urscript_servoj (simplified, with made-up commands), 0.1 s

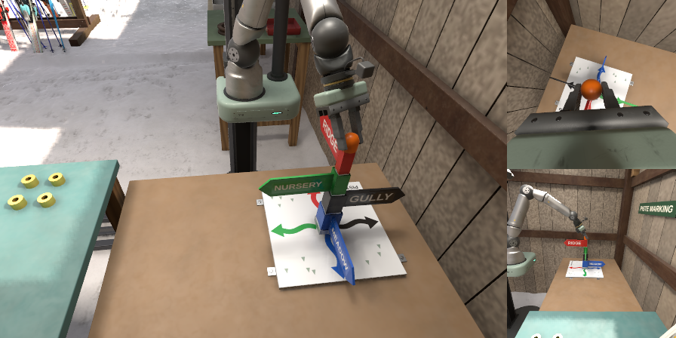R joints -44 19 -32 105 30 28 -30, 604 189 330, 51 21 -83, 39 -92 0, 37. Torso joints 510. Base. Camera 1100 -88 740, -72 9 -69, 11 99 1
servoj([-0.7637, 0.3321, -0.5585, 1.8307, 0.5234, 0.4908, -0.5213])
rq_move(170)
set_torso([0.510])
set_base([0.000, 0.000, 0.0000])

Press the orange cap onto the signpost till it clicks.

servoj([-0.7606, 0.3347, -0.5558, 1.8298, 0.5253, 0.4901, -0.5231])
rq_move(193)
set_base([0.000, 0.000, 0.0002])
